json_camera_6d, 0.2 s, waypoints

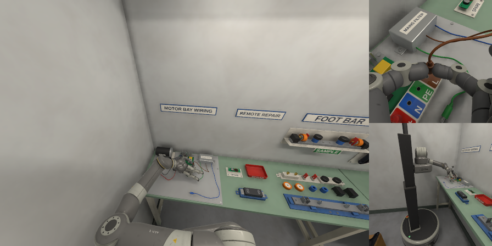R 68 320 946, 79 22 57, 37 57 -73, 4, tips 0 -15 158, 30 94 176, 0 12 162, -30 106 172. Base. Camera 1741, 0 -80 -60
{"arm": {"position": [0.068, 0.320, 0.946], "rotation": [0.488, -0.791, -0.368, 0.373, 0.570, -0.732], "gripper": 0.004, "thumb": [0.000, -0.015, 0.158], "index": [0.030, 0.094, 0.176], "middle": [0.000, 0.012, 0.162], "ring": [-0.030, 0.106, 0.172]}, "base": [0.000, 0.000, 0.000]}

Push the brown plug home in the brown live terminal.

{"arm": {"position": [0.071, 0.329, 0.959], "rotation": [0.479, -0.797, -0.367, 0.381, 0.566, -0.731], "gripper": 0.000, "thumb": [0.000, 0.002, 0.146], "index": [0.030, 0.090, 0.178], "middle": [0.000, -0.018, 0.140], "ring": [-0.030, 0.105, 0.172]}, "base": [0.000, 0.000, 0.000]}
